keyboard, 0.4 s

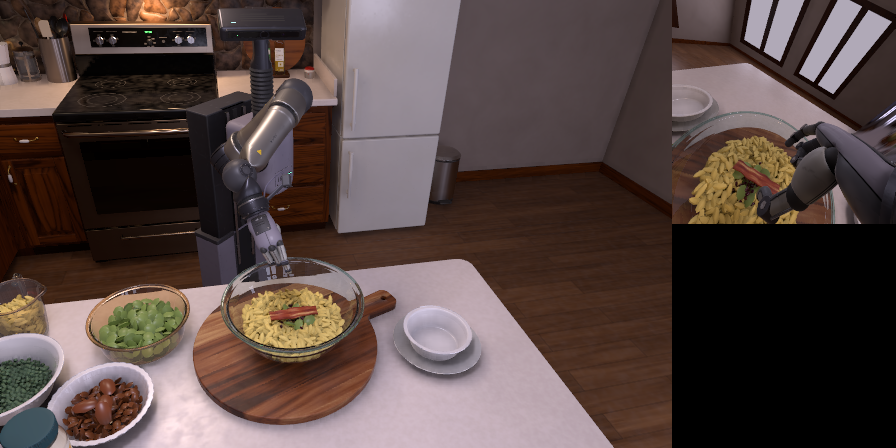R -80 611 826, 37 93 9, 25 0 -97, 40, tips 12 3 98, 13 76 98, 5 36 62, -8 34 55. Camera 827, 2 53 85, 100 -4 0

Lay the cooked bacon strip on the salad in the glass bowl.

> a4 r28 w8
